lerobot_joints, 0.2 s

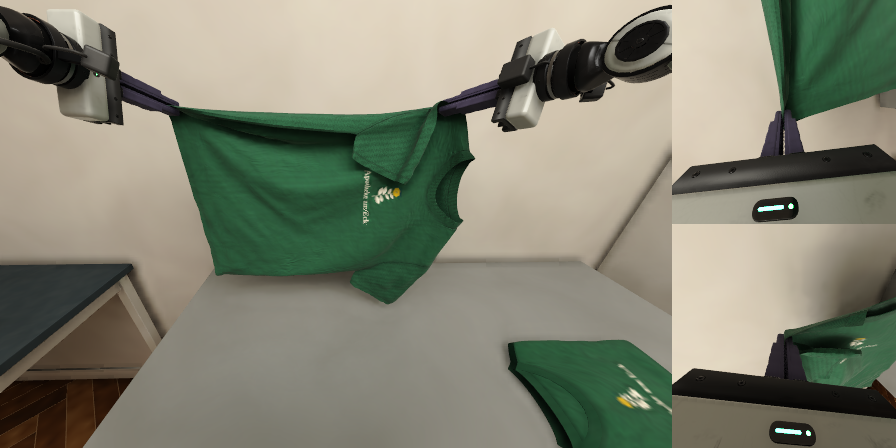R joints -44 132 62 77 122 -28 110, 701 -239 1400, 87 45 -22, -37 28 -88, 3. L joints 131 56 -100 85 -102 50 -60, 677 340 1400, 95 -9 -30, -29 6 -95, 4. Torso joints 396. Base. Head 0 27. Camera 162 0 1395, 89 0 -45, 0 -100 0
{"right_j1.pos": -43.7, "right_j2.pos": 131.9, "right_j3.pos": 62.0, "right_j4.pos": 77.1, "right_j5.pos": 121.8, "right_j6.pos": -27.7, "right_j7.pos": 109.9, "right_grip.pos": 2, "left_j1.pos": 131.0, "left_j2.pos": 56.1, "left_j3.pos": -100.2, "left_j4.pos": 85.1, "left_j5.pos": -102.4, "left_j6.pos": 50.2, "left_j7.pos": -60.4, "left_grip.pos": 3, "t1.pos": 396.5, "forward.pos": 0.0, "left.pos": 0.0, "turn_left.pos": 0.0, "pan.pos": 0.0, "tilt.pos": 27.0}

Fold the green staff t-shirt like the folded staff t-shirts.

{"right_j1.pos": -45.6, "right_j2.pos": 134.1, "right_j3.pos": 61.2, "right_j4.pos": 74.7, "right_j5.pos": 121.2, "right_j6.pos": -24.6, "right_j7.pos": 110.8, "right_grip.pos": 0, "left_j1.pos": 128.8, "left_j2.pos": 55.2, "left_j3.pos": -100.5, "left_j4.pos": 83.8, "left_j5.pos": -105.6, "left_j6.pos": 46.7, "left_j7.pos": -58.5, "left_grip.pos": 2, "t1.pos": 396.5, "forward.pos": 0.0, "left.pos": 0.0, "turn_left.pos": 0.0, "pan.pos": 0.0, "tilt.pos": 27.1}
